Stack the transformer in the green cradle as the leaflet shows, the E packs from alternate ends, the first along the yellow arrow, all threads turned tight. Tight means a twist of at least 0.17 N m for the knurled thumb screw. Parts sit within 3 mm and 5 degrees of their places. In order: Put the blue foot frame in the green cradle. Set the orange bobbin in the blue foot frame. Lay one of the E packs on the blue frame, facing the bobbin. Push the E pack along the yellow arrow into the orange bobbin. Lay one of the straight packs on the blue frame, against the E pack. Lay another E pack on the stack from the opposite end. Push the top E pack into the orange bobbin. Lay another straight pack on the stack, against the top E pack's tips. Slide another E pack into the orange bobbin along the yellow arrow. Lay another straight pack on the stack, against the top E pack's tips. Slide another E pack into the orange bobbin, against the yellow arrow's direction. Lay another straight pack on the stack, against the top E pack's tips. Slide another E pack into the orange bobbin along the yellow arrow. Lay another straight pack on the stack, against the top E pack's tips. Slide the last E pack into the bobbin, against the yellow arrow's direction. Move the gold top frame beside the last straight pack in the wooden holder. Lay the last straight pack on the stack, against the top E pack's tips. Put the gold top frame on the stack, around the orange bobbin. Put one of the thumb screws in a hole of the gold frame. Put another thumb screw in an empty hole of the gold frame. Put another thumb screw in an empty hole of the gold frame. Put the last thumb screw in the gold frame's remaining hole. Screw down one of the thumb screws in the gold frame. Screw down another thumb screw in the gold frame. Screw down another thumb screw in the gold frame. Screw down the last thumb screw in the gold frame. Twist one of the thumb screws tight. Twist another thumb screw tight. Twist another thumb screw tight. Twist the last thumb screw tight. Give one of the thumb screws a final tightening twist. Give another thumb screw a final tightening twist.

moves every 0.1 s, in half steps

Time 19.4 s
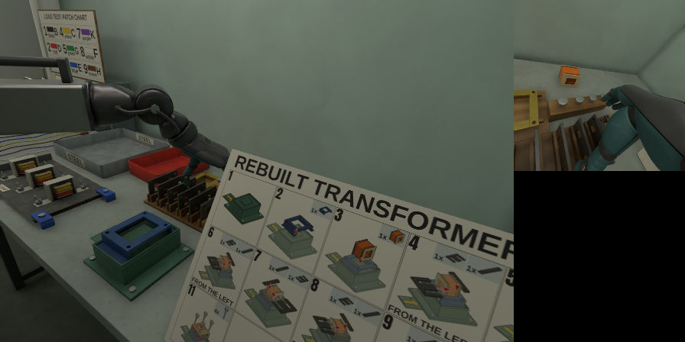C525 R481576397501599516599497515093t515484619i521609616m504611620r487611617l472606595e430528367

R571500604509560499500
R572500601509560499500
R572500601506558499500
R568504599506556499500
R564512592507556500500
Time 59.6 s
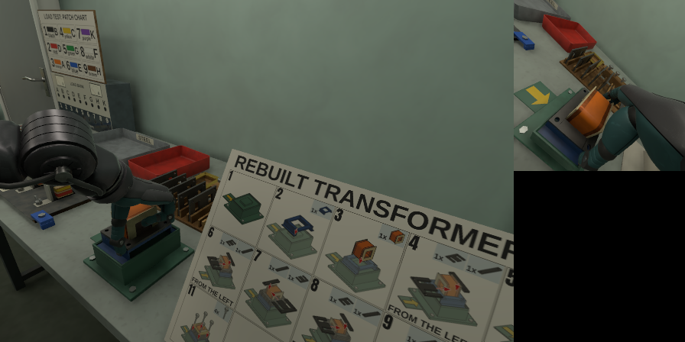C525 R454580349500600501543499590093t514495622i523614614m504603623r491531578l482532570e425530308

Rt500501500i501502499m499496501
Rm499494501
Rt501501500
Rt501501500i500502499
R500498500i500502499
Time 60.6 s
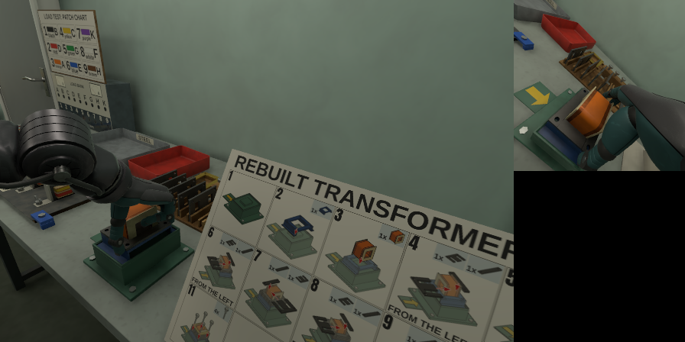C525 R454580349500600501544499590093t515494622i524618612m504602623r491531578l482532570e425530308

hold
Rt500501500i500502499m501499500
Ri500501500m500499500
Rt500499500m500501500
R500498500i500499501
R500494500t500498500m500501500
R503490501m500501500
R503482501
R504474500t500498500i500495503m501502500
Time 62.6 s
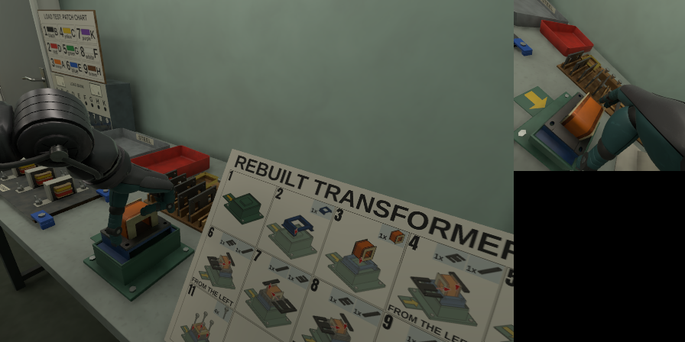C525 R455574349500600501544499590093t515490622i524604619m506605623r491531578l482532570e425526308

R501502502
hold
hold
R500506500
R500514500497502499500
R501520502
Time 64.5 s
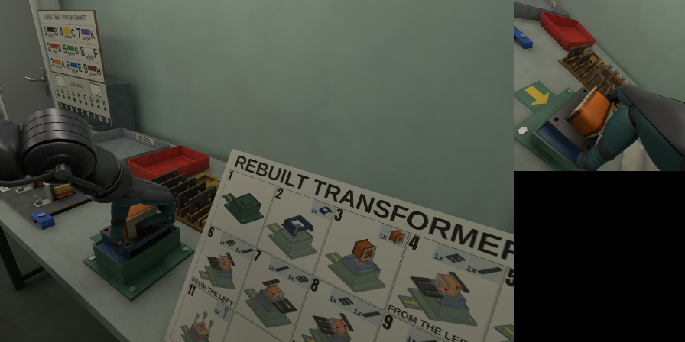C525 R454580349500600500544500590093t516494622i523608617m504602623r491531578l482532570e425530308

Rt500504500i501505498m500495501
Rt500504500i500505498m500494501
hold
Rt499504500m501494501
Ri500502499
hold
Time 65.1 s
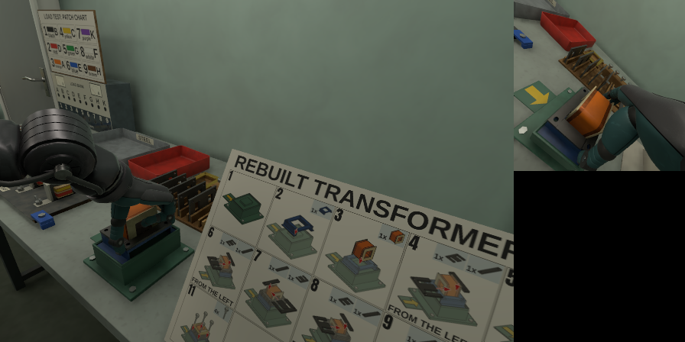C525 R454580349500600500544500590093t516496622i523615614m504602623r491531578l482532570e425530308

hold
R501496502
R503490501
R511484495
R519482489
R520490487500498500500
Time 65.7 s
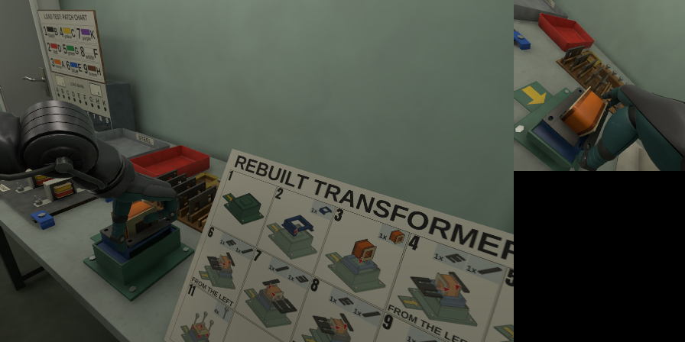C525 R456577348500600500544500590093t516496622i523615614m504602623r491531578l482532570e426528307

R517502490
R507508496
R498508504
R496504505
hold
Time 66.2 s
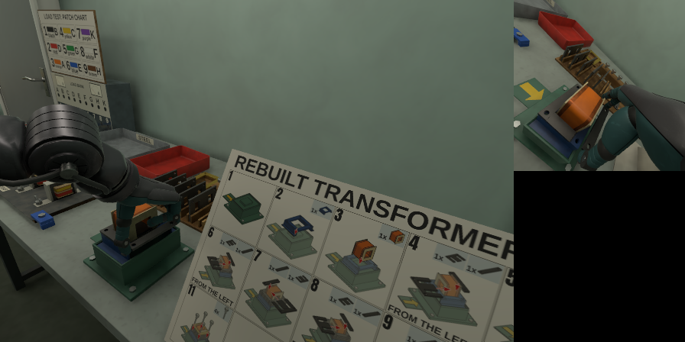C525 R458578347500600500544500590093t516496622i523615614m504602623r491531578l482532570e428529306

hold
R498502504
R496502505
R493504504
R490504506500498500500
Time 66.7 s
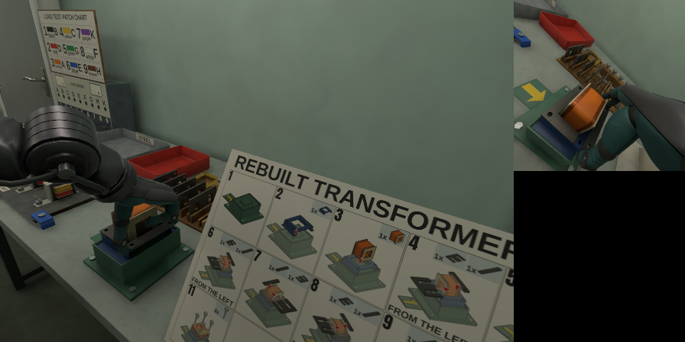C525 R456579347500600500543500590093t516496622i523615614m504602623r491531578l482532570e427529307

R489504509
R491506508
R494506506
R495504503
R497502502
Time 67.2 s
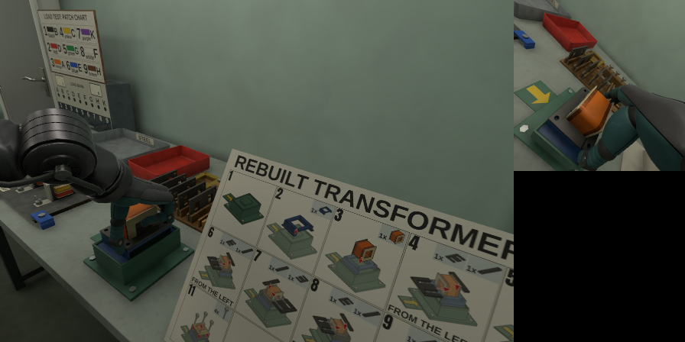C525 R454580349500600500543500590093t516496622i523615614m504602623r491531578l482532570e425530308

hold
R501502502
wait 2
Rt499499500i500502499m500498500
Ri500501500m500499500
Rt500499500i500499500m500501500
hold
R502496499i500499500m500501500
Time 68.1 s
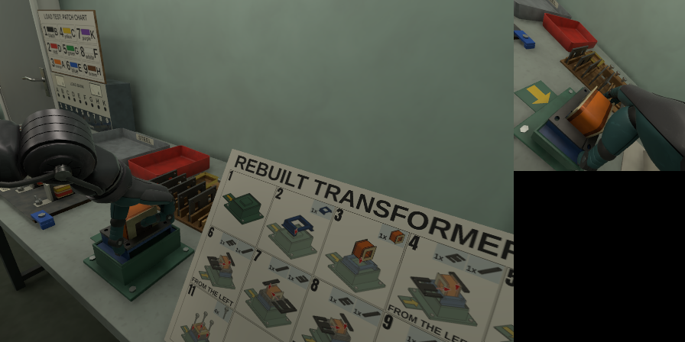C525 R454580349500600500543500590093t515495622i523615614m504604623r491531578l482532570e425530308

R502488499t500499500m500501500
R503480501t500498500
R504474500
R504478500t500496500i500495503m501500500
R503486501i500492504
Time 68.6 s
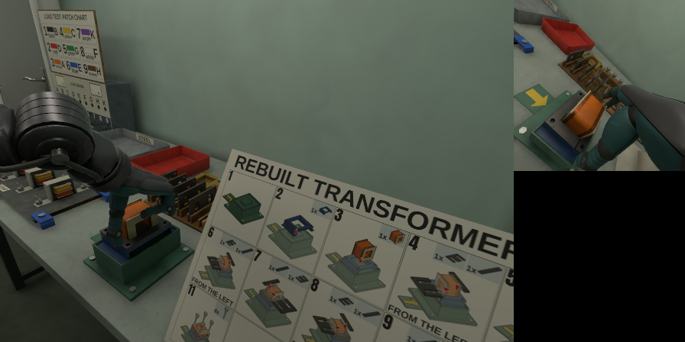C525 R455575348500600500543500590093t515492622i523614614m504605623r491531578l482532570e425526308

Ri500491504m502500500
Ri501494503
Ri501496502
hold
R499498503499500498500t500502500i500497501m500498500
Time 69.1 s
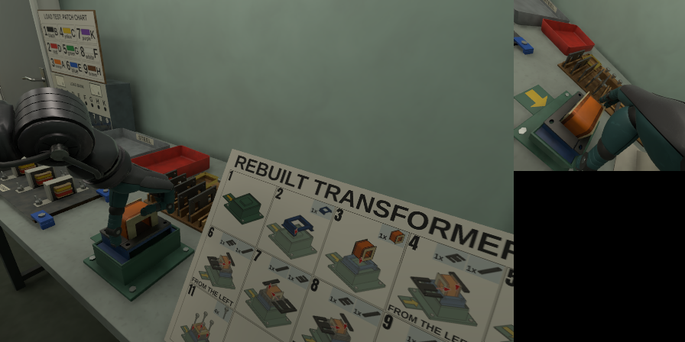C525 R455574348500600500543500590093t515490622i524604619m506605623r491531578l482532570e425526308

R494486506494500490500t500505500i500495502m500494500
R484470512486500478500t500509500i500492502m500491500
R465450524472500458500t500511500i500490503m500489500
R448440534462500441500t500511500i500491502m500489500
R433462543457500433500t500511500i500493502m500489500
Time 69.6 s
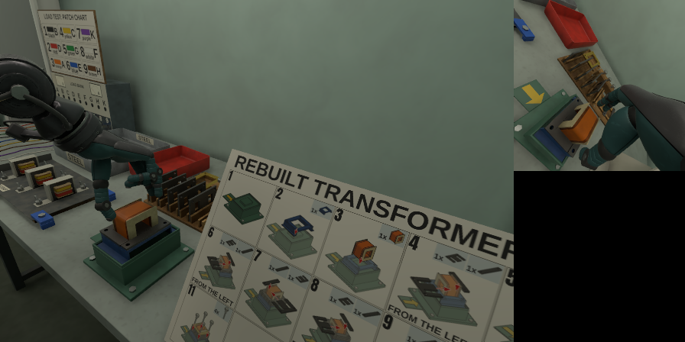C525 R448564352530593481544505590077t515501622i524594622m506593623r491531578l482532570e407518318

R429498548454500429500t500504500i500493501m500495500
R436544544454500429500t500502500i500493501m500496500
R449578536456500433500t500501500m500498500
R470584523466498448500
R488574512477498467500t500503500
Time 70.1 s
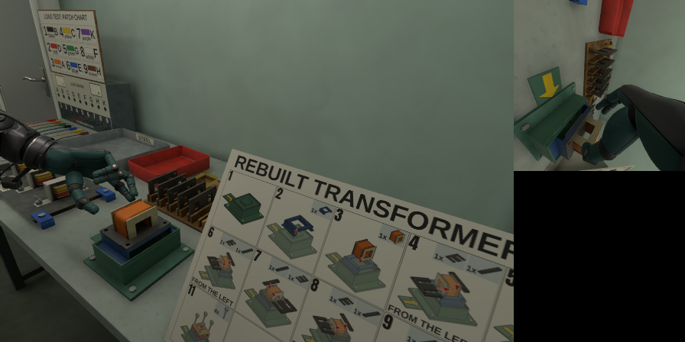C525 R434575362575546452549511586063t516507622i524585623m506586623r491531578l482532570e375543338

R503552501490500483500m500498500
R507530496t500507500i499498500m500496500r500499497l500500498
R507512496t499501500i500500499m501500500r500500499l500501501
Rt500504500i499500500m500499500l500500501
Rt500498500i500502500m500502500r500500501l500501502
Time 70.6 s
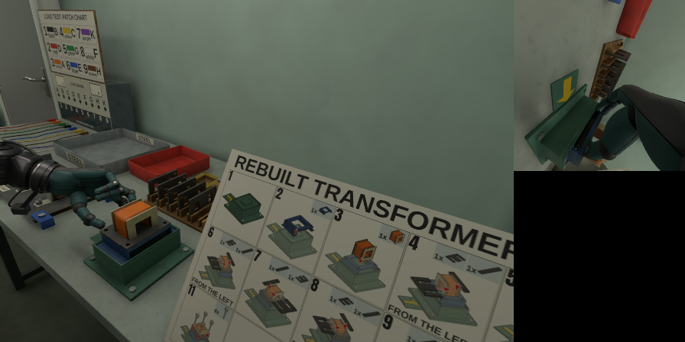C525 R435582361578537450550511586057t515512622i523584623m506584623r491531578l482532570e374552339

Rt500498500i500501500
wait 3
R503502501
hold
R503500501
hold
hold
R504500500
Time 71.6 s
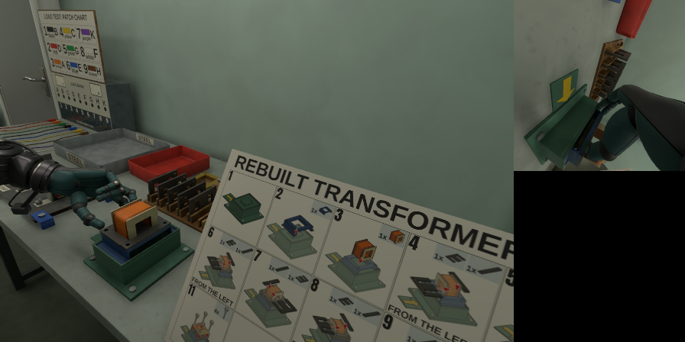C525 R435582361578538450550511586060t515510622i523585623m506585623r491531578l482533570e374552339

hold
R506502499
R507502496498500501500
R507500496
R506500499
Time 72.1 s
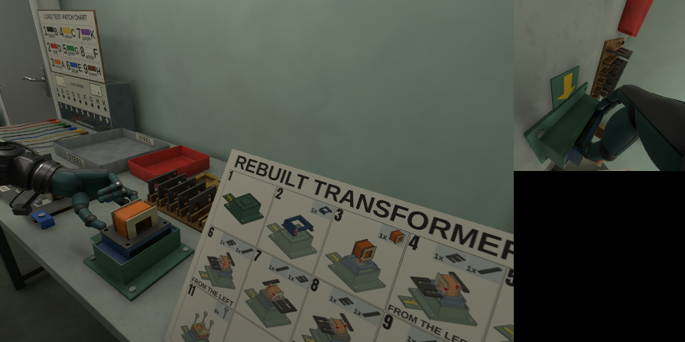C525 R436582360578538450550512586060t515510622i523585623m506585623r491531578l482533570e375552339

hold
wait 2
R503500501500498500500
R504500500
hold
hold
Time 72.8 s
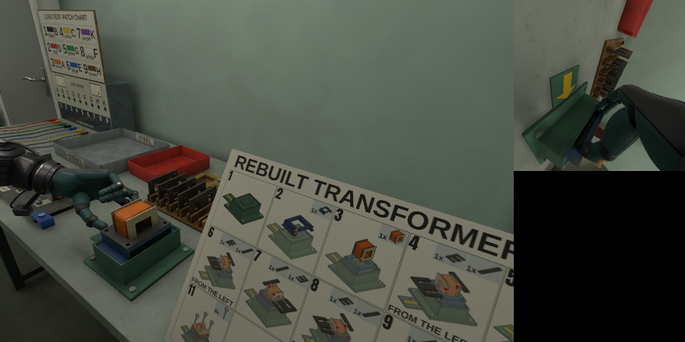C525 R437582360578537450549512586060t515510622i523585623m506585623r491531578l482533570e375552338

hold
R498498504t500497500i500503500m500503500
R491494508t500494500i500506500m500507500
R482482513t500491500i500509499m500510500
R479470515t500489500i500510498m500511500
R483470510t500488500i500510498m500511500
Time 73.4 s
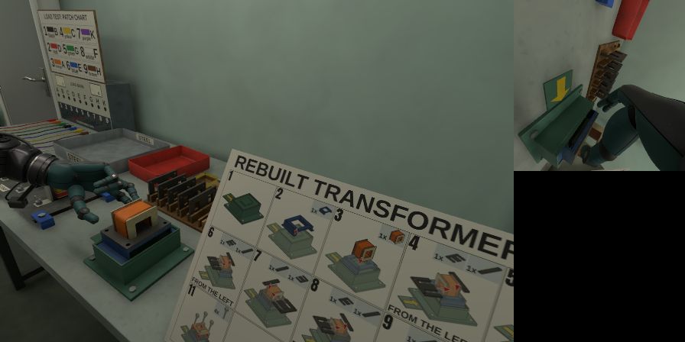C525 R433578363578537450549512586077t515501622i524594622m506594623r491531578l482533570e372548340

R491476508t500489500i500510497m500511500
R498486504
hold
hold
hold
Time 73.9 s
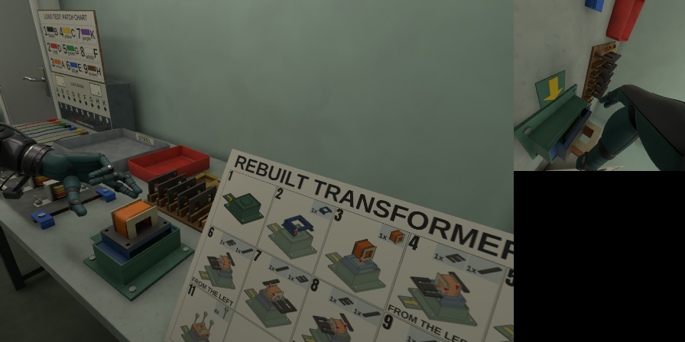C525 R432575364578537450549512586093t515490622i524603619m506605623r491531578l482533570e371546341

R504490507511506503500t500503500i500497501m500497500
R504476514525516506500t500507500i500494502m500493500
R507458524546528510500t500510500i500491503m500490500
R512448535564538512500t500510500i500490503m500489500
R515454547572546514500t500510500i500489502m500489500
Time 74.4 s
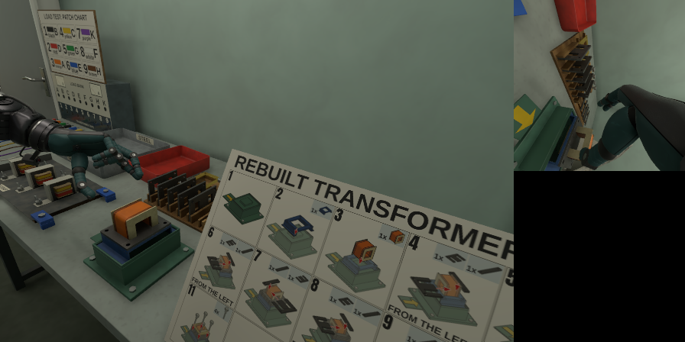C525 R433566370562564454569484570078t515501622i524593622m506594623r491531578l482533570e374536347

R514468557576548517500t500511500i500489502m500489500
R514482564578548516500t500510500i500489501m500488500
R513492567578548516500t500508500i500489500m500488500
R513498567578546516500t500506500m500488500
R514504564577546514500t500505500i500493500m500489500
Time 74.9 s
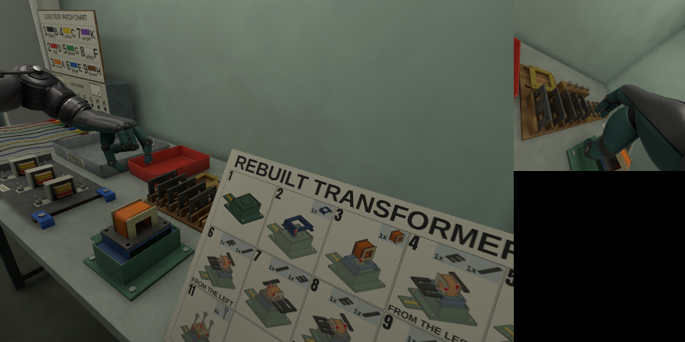C525 R435563390535593493594466510048t515514622i523578623m506576623r491531578l482533570e382527362

R511520556578548516500t500506500i500493500m500489500
R509536546578548516500t500507500i500491500m500489500
R509548537575546515500t500508500i500492500m500494500
R506554529569542514500t500508500i500493500m500495500
R503546520552532513500t500509500i500494500
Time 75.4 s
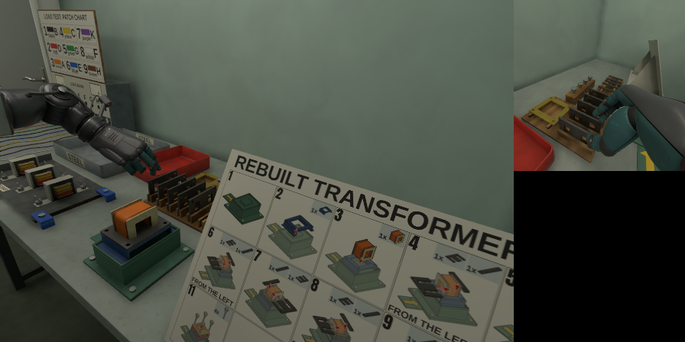C525 R436575403529585543588493454026t515524623i524567623m506564623r491531578l482533570e386534368

R503528512533520508500t500505500
R503512505517510504500t500506500
Rt500504498i500498499m500499499
Rt500504499i500499500m500500499
Rm500501500
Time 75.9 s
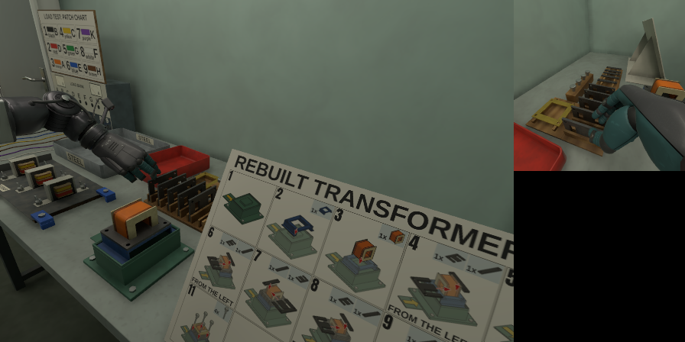C525 R436577404530581550585501448016t515531621i524562623m506562622r491531578l482533570e386538367

R503502501i500501500
R501508502
R500516500
R500526500
R500532500
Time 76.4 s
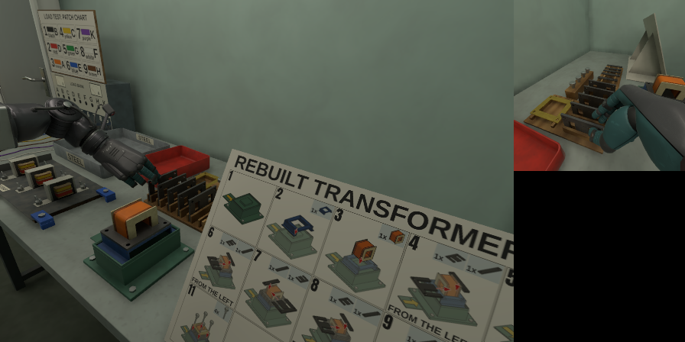C525 R436581404530581550585501448016t515532622i523563623m506563623r491531578l482533570e386540368

R500526500
R500516500
hold
R503502501
hold
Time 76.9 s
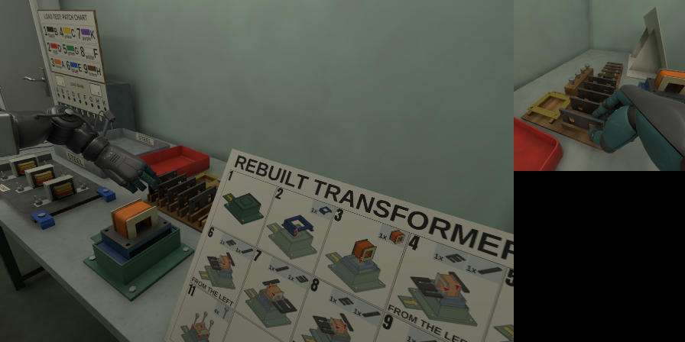C525 R436585404530581550585501448016t515532622i523563623m506563623r491531578l482533570e386544368

hold
Rt500501501i500497500m500498500
Rt500504500i500494499m500495500
Rt500505500m500495500
Rt499505500i500495499m500495500
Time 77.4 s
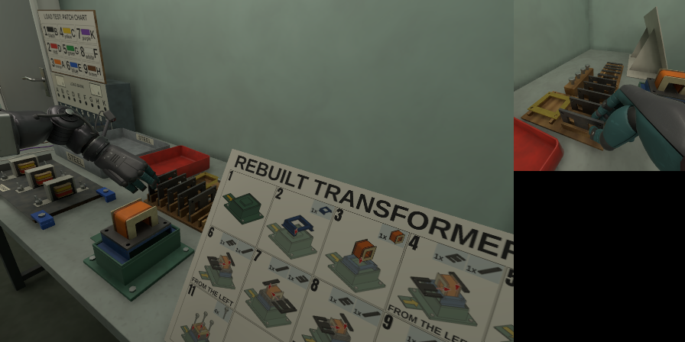C525 R436585404530581550585501448008t516536622i524558622m506559623r491531578l482533570e386544368

Rt499504500i500496499m500495500
Rt500504500i500496499m500495500
Rt500505500i500501500m500494500
Rt501505498i500498499m500497498r500500499
Rt502515493i498493498m499493495r500499496l501499497
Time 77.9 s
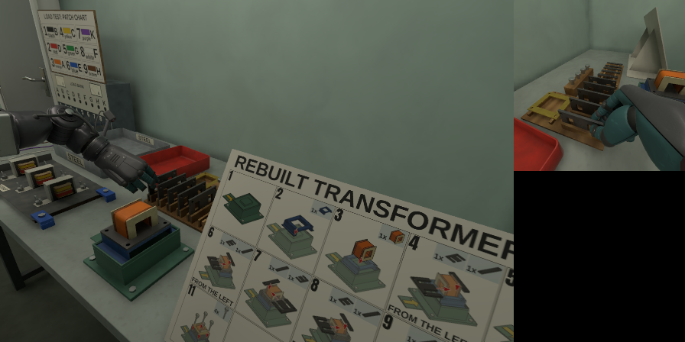C525 R436585404530581550585501448002t515539622i524556621m507556624r491531578l482533570e386544368

Rt503524488i497488496m499488493
Rt503525487i497488496m499486493r500499496l502499496
R502496499i498487495r500499496l502500496
R502488499i498489496m497486493r500499496l502500496
R502472499t504525487i498489496r500499496l501499496
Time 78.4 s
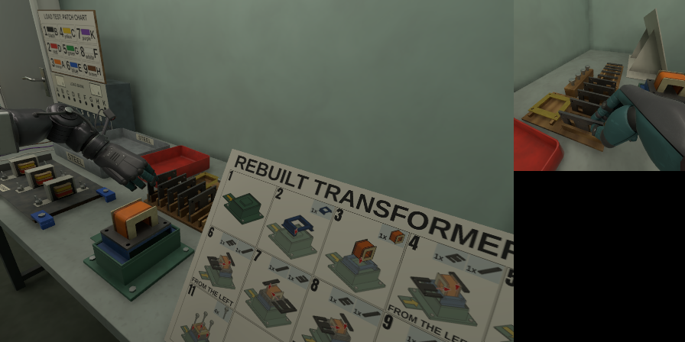C525 R436583404530581550585501448000t514540622i523554621m506554623r492530573l483531564e386543368

R502454499r500499496l501499496
R508432490509498506500
R517418478521494515500m502488493r500499496l501500497
R532420460535492526500t506526486m502489494r500499496l500500497
R543430443546490533500
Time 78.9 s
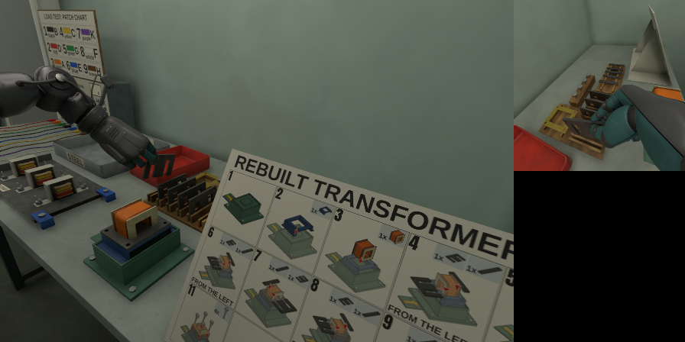C525 R440564398516573566586523454000t514539622i523553621m507554622r492528568l483530559e393526357

R554446427551490537500i498490496r500500496l500500498
R559460417552492539500
R561470411551496537500
R557480409546498537500
R549500407535500537500t504525487r500501498
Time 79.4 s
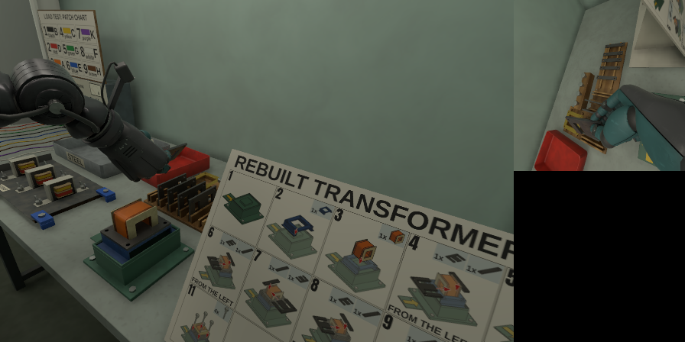C525 R455553376492537593570568479000t515540622i524554621m506554622r492528565l483531557e416520321

R542516404526502538500
R536528403520502540500
R532534403517502539500
R531536406514504538500
R529538410515502536500
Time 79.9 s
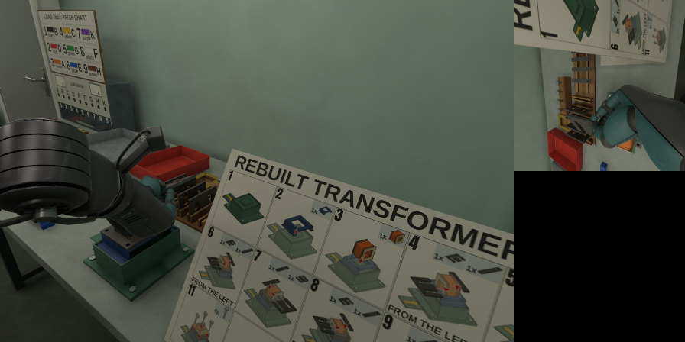C525 R464561349485515598540591492000t515539622i524554621m506553622r492529565l483531557e432529293

R518544423518498533500
R508552436522494531500
R496558455525492525500
R490560469526490519500
R490546480521492515500
